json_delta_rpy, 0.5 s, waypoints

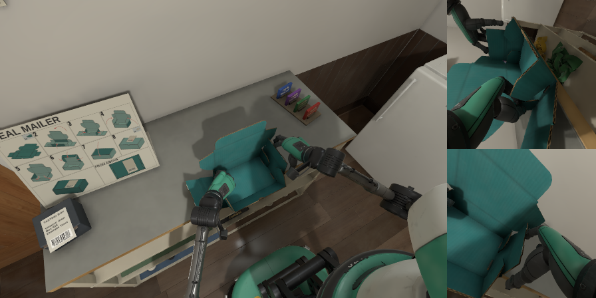R 472 -111 898, 17 -1 -99, 99 -3 17, 96, tips 15 -12 123, 22 95 127, 6 107 125, -10 40 66, -21 39 60. L 521 127 839, 70 1 -71, -9 99 -8, 0, tips 11 -40 123, 24 -50 125, 6 -52 124, -10 -42 56, -22 -42 51. Base. Camera 222 260 1578, 47 -25 -85, -46 -89 0

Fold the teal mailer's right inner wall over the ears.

{"right": {"position": {"x": -45.6, "y": 8.7, "z": -7.0}, "rotation": {"roll": -0.3, "pitch": -2.5, "yaw": -11.1}, "thumb": {"thumb_x": -0.1, "thumb_y": 0.0, "thumb_z": 0.0}, "index": {"index_x": 1.1, "index_y": 1.0, "index_z": 0.0}, "middle": {"middle_x": 0.0, "middle_y": 0.9, "middle_z": -0.5}, "ring": {"ring_x": 0.0, "ring_y": 0.0, "ring_z": 0.1}, "little": {"little_x": 0.2, "little_y": -0.1, "little_z": -0.8}}, "left": {"position": {"x": -1.8, "y": 0.5, "z": -11.8}, "rotation": {"roll": 0.3, "pitch": 1.0, "yaw": -0.1}, "thumb": {"thumb_x": 8.3, "thumb_y": -33.8, "thumb_z": -17.8}, "index": {"index_x": -5.2, "index_y": 17.5, "index_z": -8.5}, "middle": {"middle_x": -1.1, "middle_y": 16.0, "middle_z": -9.0}, "ring": {"ring_x": 0.0, "ring_y": -0.8, "ring_z": 0.0}, "little": {"little_x": 0.6, "little_y": 0.8, "little_z": 0.3}}, "base": {"forward": -0.1, "left": 0.1, "turn_left": 0.0}}
